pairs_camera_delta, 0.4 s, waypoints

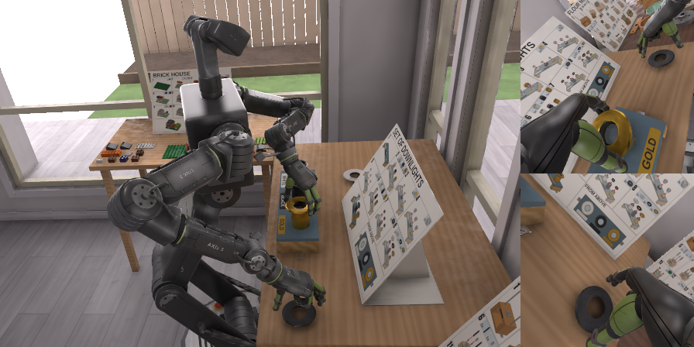R 97 334 1130, 7 85 52, 99 -14 9, 96, tips 15 -10 124, 24 104 125, 7 104 126, -10 40 66, -22 39 60. L 121 96 1346, 1 87 50, -72 -34 60, 88, tips 15 6 125, 24 -97 125, 6 -97 125, -10 -43 56, -22 -42 51. Base. Camera 1752, -8 -85 -52

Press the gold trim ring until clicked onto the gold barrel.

R: position x=+0 y=+0 z=+0 thumb thumb_x=+0 thumb_y=+0 thumb_z=+0 index index_x=+0 index_y=+0 index_z=+0 middle middle_x=+0 middle_y=+0 middle_z=+0 ring ring_x=+0 ring_y=+0 ring_z=+0 little little_x=+0 little_y=+0 little_z=+0 | L: position x=+0 y=-1 z=+0 grip=+8 thumb thumb_x=+0 thumb_y=+3 thumb_z=-1 index index_x=+0 index_y=-6 index_z=+0 middle middle_x=+0 middle_y=-6 middle_z=+0 ring ring_x=+0 ring_y=+2 ring_z=+5 little little_x=+0 little_y=+2 little_z=+5 | base forward=+0 left=+0 turn_left=+0.0
